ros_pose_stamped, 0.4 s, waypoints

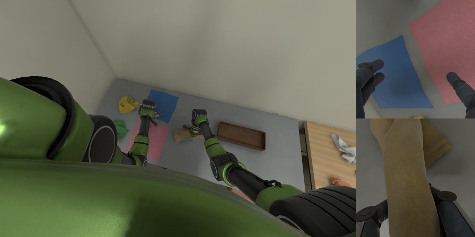R 404 -1 871, 3 -1 -100, 100 3 3, 0, tips 0 -15 142, 12 -3 145, -12 -3 144. L 406 306 921, 28 -12 -95, -83 47 -31, 100, tips 0 59 145, 12 -58 147, -12 -58 147. Base. Head 18 66. Camera 90 20 1824, 39 13 -91, 30 -95 0
right_pose: {position: {x: 0.4035, y: -0.0005, z: 0.8708}, orientation: {x: 0.698, y: 0.716, z: 0.010, w: 0.014}}
right_gripper: {position: 0.0000}
right_thumb: {thumb_x: 0.0000, thumb_y: -0.0150, thumb_z: 0.1424}
right_index: {index_x: 0.0115, index_y: -0.0032, index_z: 0.1446}
right_middle: {middle_x: -0.0115, middle_y: -0.0028, middle_z: 0.1435}
left_pose: {position: {x: 0.4057, y: 0.3057, z: 0.9215}, orientation: {x: -0.501, y: 0.851, z: -0.126, w: 0.093}}
left_gripper: {position: 0.0999}
left_thumb: {thumb_x: 0.0000, thumb_y: 0.0591, thumb_z: 0.1455}
left_index: {index_x: 0.0115, index_y: -0.0579, index_z: 0.1470}
left_middle: {middle_x: -0.0115, middle_y: -0.0578, middle_z: 0.1467}
base: {forward: 0.0000, left: 0.0000, turn_left: 0.000}
head: {pan: 0.310, tilt: 1.145}

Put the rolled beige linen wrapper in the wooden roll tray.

right_pose: {position: {x: 0.4035, y: -0.0005, z: 0.8714}, orientation: {x: 0.698, y: 0.716, z: 0.010, w: 0.013}}
right_gripper: {position: 0.0004}
right_thumb: {thumb_x: 0.0000, thumb_y: 0.0080, thumb_z: 0.1304}
right_index: {index_x: 0.0115, index_y: -0.0226, index_z: 0.1322}
right_middle: {middle_x: -0.0115, middle_y: -0.0205, middle_z: 0.1328}
left_pose: {position: {x: 0.3977, y: 0.2932, z: 0.9100}, orientation: {x: -0.257, y: 0.959, z: -0.107, w: 0.042}}
left_thumb: {thumb_x: 0.0000, thumb_y: 0.0587, thumb_z: 0.1452}
left_index: {index_x: 0.0115, index_y: -0.0583, index_z: 0.1469}
left_middle: {middle_x: -0.0115, middle_y: -0.0582, middle_z: 0.1466}
base: {forward: 0.0001, left: 0.0000, turn_left: 0.000}
